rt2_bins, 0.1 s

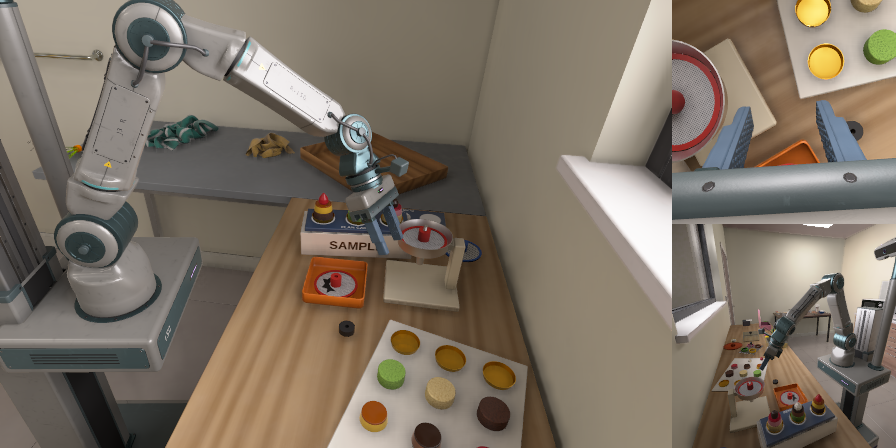R 616 11 187, 40 -27 -88, -58 -82 -1, 52. Base. Camera 478 -672 656, 4 85 -53, 100 -3 3

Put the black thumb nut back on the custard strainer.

0 115 117 119 135 139 127 134 128 128 128
